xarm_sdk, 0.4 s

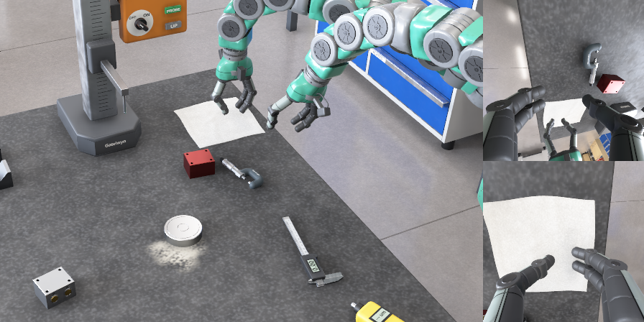R 748 -464 34, 0 0 -100, -89 -45 0, 25, tips 0 -22 146, 12 20 147, -12 20 147. L 632 -276 115, 37 -16 -92, 84 47 26, 56, tips 0 37 145, 12 -35 146, -12 -35 146. Camera 776 1209 1115, -3 -80 -60, -100 1 4
right.set_servo_cartesian([748.5, -464.1, 33.9, -179.9, 0.3, -63.2])
right.set_gripper_position(170)
right.move_thumb(0.0, -21.9, 145.5)
right.move_index(11.5, 20.4, 146.6)
right.move_middle(-11.5, 20.4, 146.6)
left.set_servo_cartesian([631.8, -276.2, 114.6, 164.4, 17.8, 114.4])
left.set_gripper_position(375)
left.move_thumb(0.0, 37.2, 145.3)
left.move_index(11.5, -35.4, 146.4)
left.move_middle(-11.5, -35.5, 146.4)

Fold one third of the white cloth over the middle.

right.set_servo_cartesian([743.5, -466.6, 15.2, -179.8, 0.1, -63.3])
right.set_gripper_position(171)
right.move_thumb(0.0, -22.6, 145.3)
right.move_index(11.5, 20.2, 146.2)
right.move_middle(-11.5, 20.2, 146.2)
left.set_servo_cartesian([631.5, -276.3, 114.7, 164.4, 17.8, 114.4])
left.set_gripper_position(376)
left.move_thumb(0.0, 37.2, 145.4)
left.move_index(11.5, -35.8, 146.4)
left.move_middle(-11.5, -35.8, 146.4)
